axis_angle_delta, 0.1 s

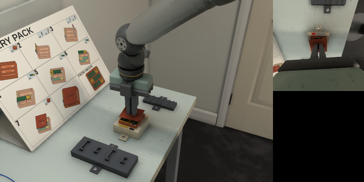R 577 -9 867, 0 -1 -100, -100 -10 0, 5. Camera 272 576 1387, 37 -74 -57, -90 -44 0

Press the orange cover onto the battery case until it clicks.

position: 0.0 0.0 0.0; rotation: -0.11 0.21 0.97 0.1; gripper: 0.0
